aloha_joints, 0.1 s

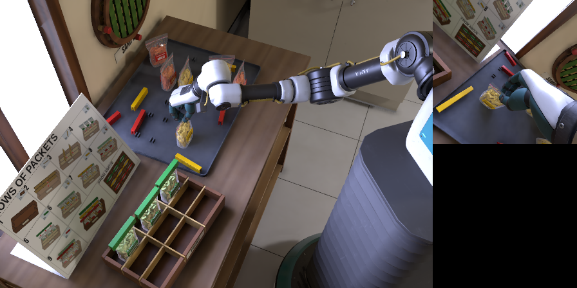R joints 15 33 85 16 -69 29, 499 -491 922, -2 2 -100, 86 -50 -3, 0, tips 17 44 123, 21 58 123, 4 55 121, -10 40 66, -21 39 59. Torso joints 441. Base. Camera 677 389 2044, -18 -55 -82, -95 30 0
[0.257, 0.581, 1.487, 0.287, -1.207, 0.507, 0.00, 0.017, 0.044, 0.123, 0.021, 0.058, 0.123, 0.004, 0.055, 0.121, -0.010, 0.040, 0.066, -0.021, 0.039, 0.059, 0.441, 0.000, 0.000, 0.000]

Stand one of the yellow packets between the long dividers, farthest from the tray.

[0.257, 0.581, 1.487, 0.287, -1.207, 0.507, 0.00, 0.018, 0.064, 0.113, 0.020, 0.050, 0.120, 0.004, 0.050, 0.119, -0.010, 0.040, 0.066, -0.021, 0.039, 0.059, 0.441, 0.000, 0.000, 0.000]
